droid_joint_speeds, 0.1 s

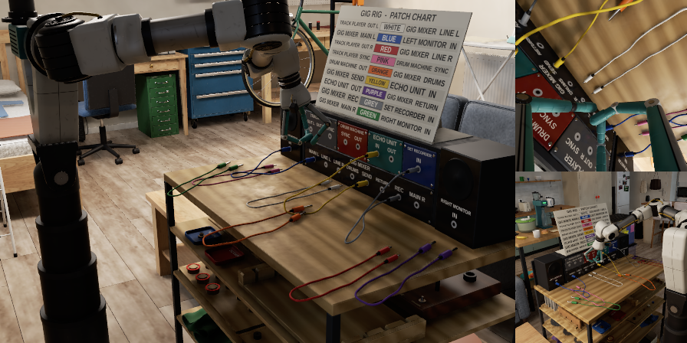R joints 102 33 -116 105 74 -62 -38, 666 -101 109, 33 2 -94, -42 90 -12, 15, tips 0 -15 168, -11 -6 153, -13 8 168. Torso joints 411. Base. Camera -212 -1421 569, 45 84 -31, 88 -48 -2

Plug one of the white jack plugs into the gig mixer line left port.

[0.00, 0.00, 0.00, 0.00, 0.00, 0.00, 0.00, 0.88, 0.000, 0.000, 0.000, -0.028, -0.014, -0.041, 0.000, 0.000, 0.000, 0.000, 0.000, 0.000, 0.00]
